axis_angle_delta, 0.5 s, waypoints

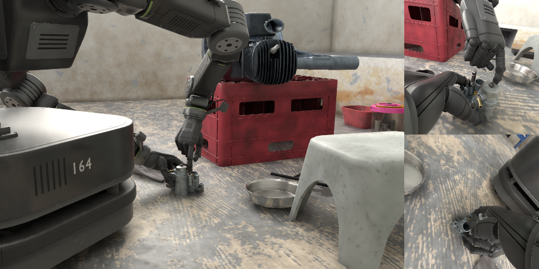R 477 -175 85, 27 2 -96, -96 -6 -27, 0, tips 27 66 80, 24 94 100, 5 33 54, -8 32 49, -19 31 46. L 432 -150 33, -13 -74 -66, -98 19 -2, 63, tips 13 -4 106, 21 -78 107, 6 -82 107, -9 -36 47, -18 -35 43. Camera -521 -758 409, 85 48 -21, 49 -87 0

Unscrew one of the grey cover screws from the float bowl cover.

right position: -0.1 0.6 -0.1; rotation: -0.06 -0.02 1.00 6.8; thumb: 0.0 0.0 0.0; index: 0.2 0.3 -0.1; middle: 0.0 0.0 0.0; ring: 0.0 0.0 0.0; little: 0.0 0.0 0.0
left position: 0.0 0.0 -0.1; rotation: 0.51 0.86 -0.06 1.0; gripper: 4.8; thumb: 0.4 -2.2 0.0; index: -0.1 1.2 0.1; middle: -0.3 2.3 -0.3; ring: 0.0 0.0 0.0; little: 0.0 0.0 0.0
